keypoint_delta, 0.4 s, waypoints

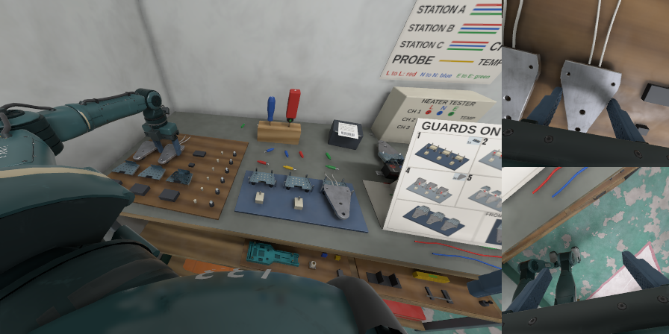R 434 341 36, 0 100 0, 87 0 -49, 110. L -332 417 545, 0 100 1, 98 1 -21, 70. Base. Head 29 43. Camera 451, 0 68 73, 100 0 0

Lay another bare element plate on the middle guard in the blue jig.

R500500500 L506437496489500503513500498
